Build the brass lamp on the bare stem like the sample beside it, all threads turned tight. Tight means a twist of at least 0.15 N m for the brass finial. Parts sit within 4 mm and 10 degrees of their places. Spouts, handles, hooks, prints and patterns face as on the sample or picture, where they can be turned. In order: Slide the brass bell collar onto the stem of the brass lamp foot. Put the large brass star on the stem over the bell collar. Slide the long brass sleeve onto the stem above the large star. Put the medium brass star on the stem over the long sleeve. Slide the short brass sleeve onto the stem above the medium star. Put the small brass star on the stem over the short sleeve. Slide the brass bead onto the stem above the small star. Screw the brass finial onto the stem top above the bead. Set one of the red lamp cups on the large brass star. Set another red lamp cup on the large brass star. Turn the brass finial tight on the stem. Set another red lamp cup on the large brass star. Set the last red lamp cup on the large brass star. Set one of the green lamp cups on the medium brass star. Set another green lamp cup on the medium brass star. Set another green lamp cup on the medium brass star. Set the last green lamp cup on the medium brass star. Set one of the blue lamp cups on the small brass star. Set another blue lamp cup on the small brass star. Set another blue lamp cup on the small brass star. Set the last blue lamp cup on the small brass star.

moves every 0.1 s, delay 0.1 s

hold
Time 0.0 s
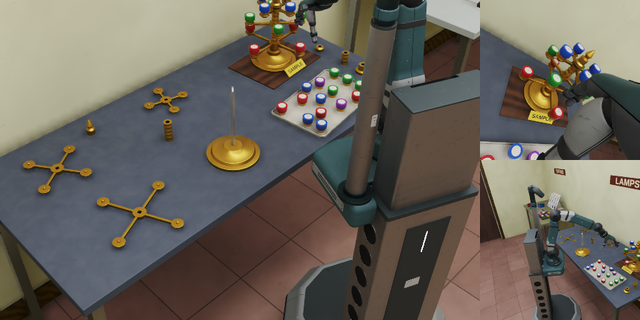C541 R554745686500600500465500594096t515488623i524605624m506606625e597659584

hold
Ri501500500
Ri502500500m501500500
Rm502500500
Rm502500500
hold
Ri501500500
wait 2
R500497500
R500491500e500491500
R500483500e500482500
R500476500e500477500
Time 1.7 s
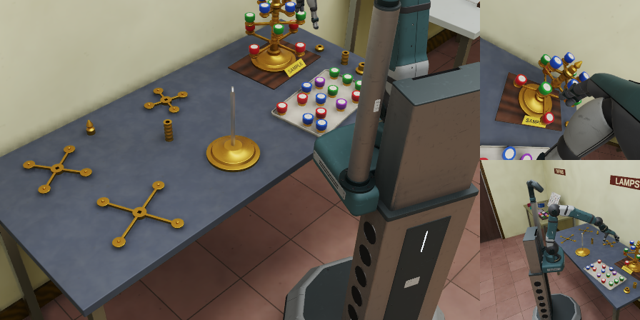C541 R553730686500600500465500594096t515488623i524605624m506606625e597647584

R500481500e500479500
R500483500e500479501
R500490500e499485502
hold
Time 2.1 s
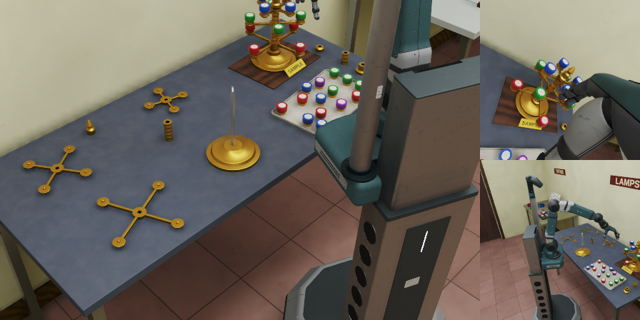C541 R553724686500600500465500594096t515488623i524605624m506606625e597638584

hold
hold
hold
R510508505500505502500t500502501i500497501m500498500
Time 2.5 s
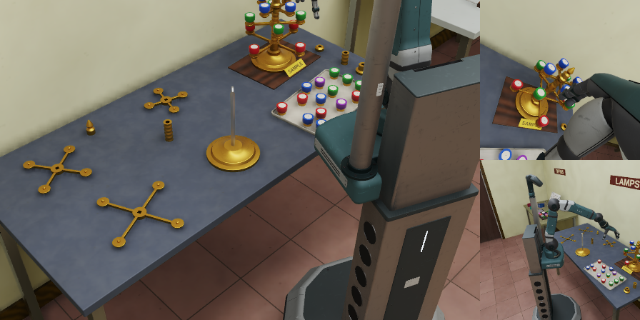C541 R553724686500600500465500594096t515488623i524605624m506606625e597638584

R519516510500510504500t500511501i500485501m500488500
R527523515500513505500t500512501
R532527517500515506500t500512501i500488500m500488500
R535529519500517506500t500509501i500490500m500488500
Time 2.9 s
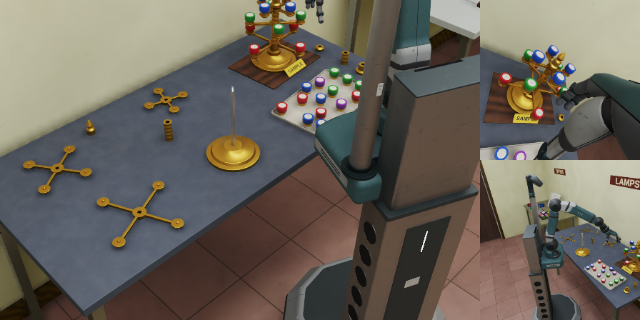C541 R563733692493600501482498598079t515499625i524590626m506595625e597639589

R536530519501517506500i500489500m500488500
R536530519501516506500t500502498i500489500m500488500
R537530518501517507500t500506499i500496500m500495500
R537530518501517507500t500508499i500497500m500495500
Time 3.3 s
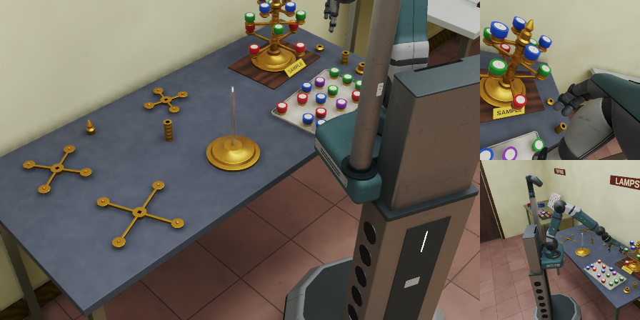C541 R577745700483599504507497600060t515505625i524579626m506581625e598642599

R538531519502516507500t500510500m500496500
R538532519502516507500t500503500i500496499m500496499
R538532519502516507500t501515499i499490499m500490498
R539532519502516507500t500503500i500498500m500498500
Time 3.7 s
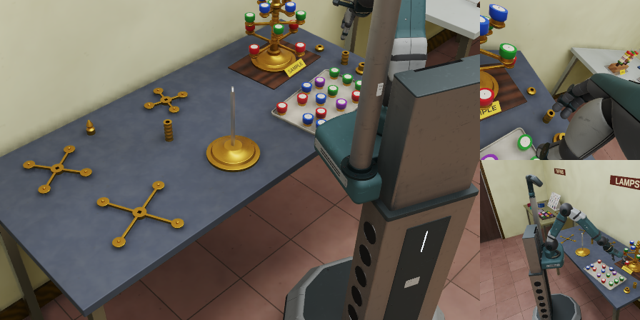C541 R592759708475596511531497595046t515514625i524575625m506576625e601648611

R540533519503516507500t501515498i499495499m500494499
R539533520503516507500t499496500i500506500m500505501
R538534520503515507500
R537535519503514507500t499493501i501505501
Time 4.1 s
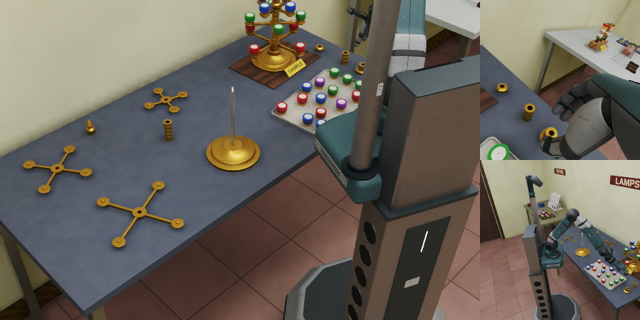C541 R605771715469593520550498587037t516522624i523574625m506574625e605654621

R533537518503513506500
R523534515503509505500
R512529511502505503500
R505517506
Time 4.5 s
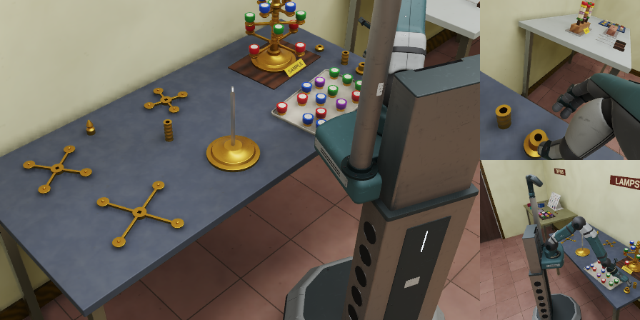C541 R617787723465589529564500577046t515516625i524577626m506578625e612668635

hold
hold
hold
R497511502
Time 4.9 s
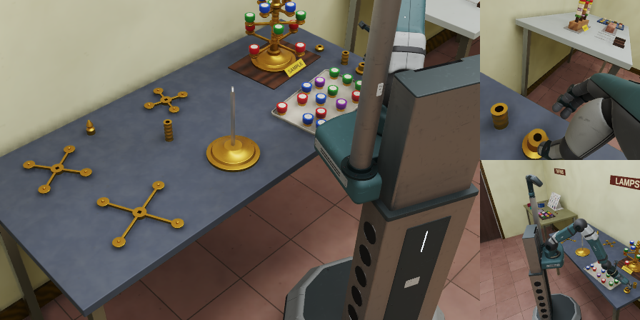C541 R617789724465589529564500577046t515516625i524577626m506578625e612670636

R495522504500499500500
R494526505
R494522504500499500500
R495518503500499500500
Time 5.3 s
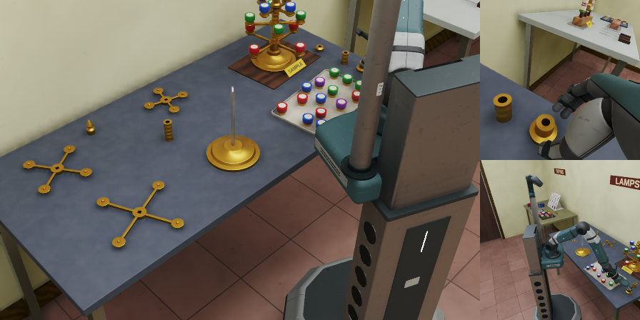C541 R615798725465589528563500578046t515516625i524577626m506578625e612677642

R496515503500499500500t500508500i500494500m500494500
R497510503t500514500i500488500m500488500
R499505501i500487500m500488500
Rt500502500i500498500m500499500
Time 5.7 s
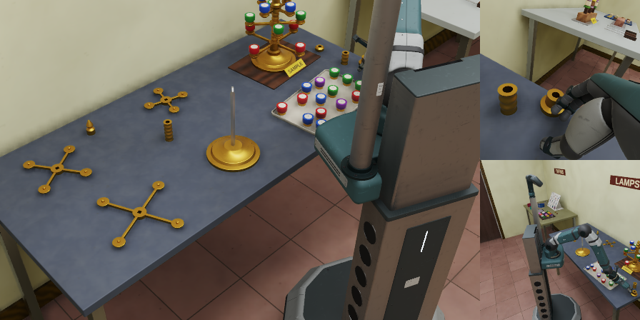C541 R613802726464589528562500578030t515525625i524570626m506570625e611680644

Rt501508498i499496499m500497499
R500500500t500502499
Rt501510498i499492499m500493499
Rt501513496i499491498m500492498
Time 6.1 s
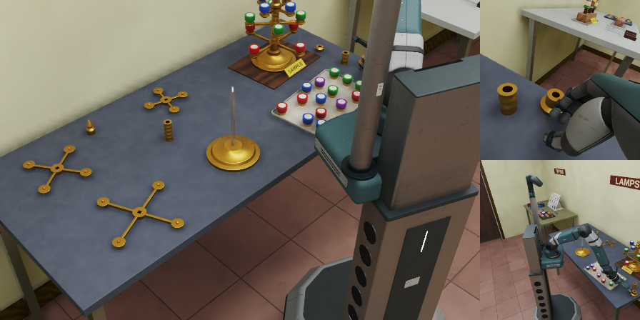C541 R613803726464589528562500578019t515531624i523564625m506566625e611681644

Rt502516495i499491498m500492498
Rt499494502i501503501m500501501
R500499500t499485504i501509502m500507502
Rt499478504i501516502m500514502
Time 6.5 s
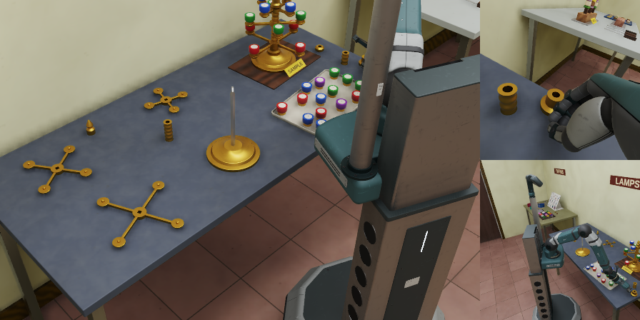C541 R613802726464589528562500578011t515535623i523561625m506562624e611681644

R500499500t500481501i500516501m500515501
R501498499t500487500i500512500
R503489497
R506479496500501500500
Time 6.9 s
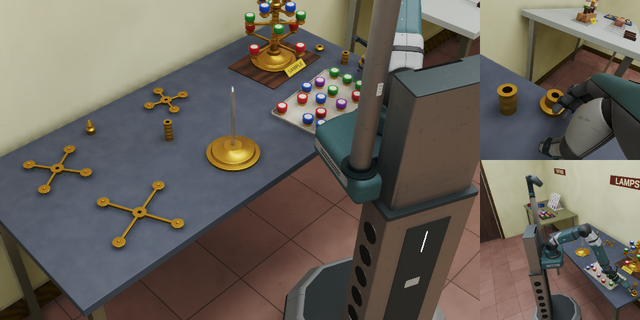C541 R614801726465589528562500578044t515517624i524577626m506577625e611679643

R507477497
R507481501500501500500
R509488513500501500500
R511495525500501500500
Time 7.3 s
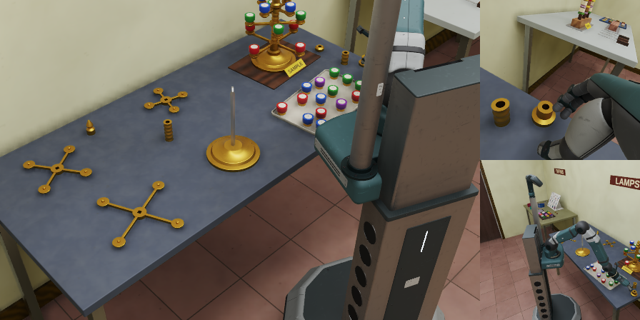C541 R617793726465589529564500577046t515516624i524578625m506577625e612674640

R510501529500501500500
R507504525
R504503515
hold
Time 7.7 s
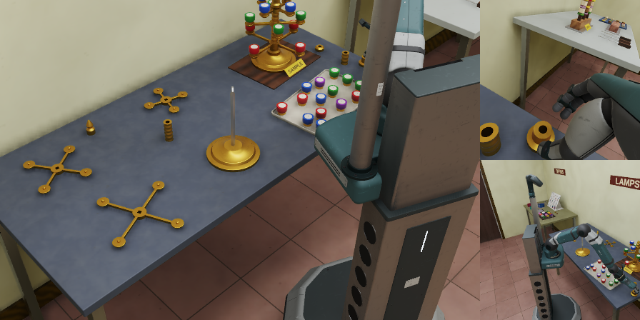C541 R620793737465589529564500577046t515516624i524578625m506577625e613679642

R501500500
hold
R500502500
R498510502
